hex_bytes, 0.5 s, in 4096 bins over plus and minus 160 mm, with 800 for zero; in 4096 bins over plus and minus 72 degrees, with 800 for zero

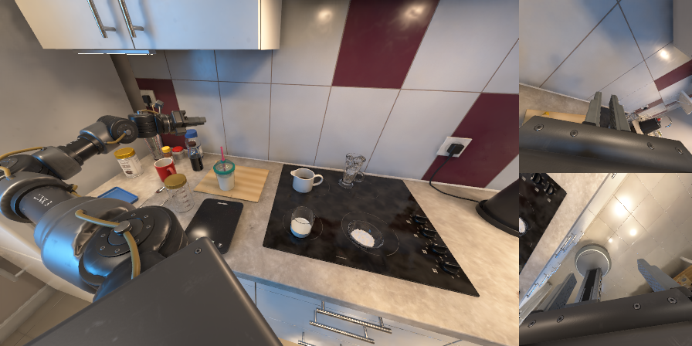R 460 170 -77, 0 100 0, 64 0 -77, 110. L -237 245 701, 75 15 64, 59 -60 -54, 15. Base. Head 50 36. Camera 520, 0 59 81, 100 0 0

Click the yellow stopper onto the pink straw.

8008008008008008000006836C3A977697067B8DBE800800800800800
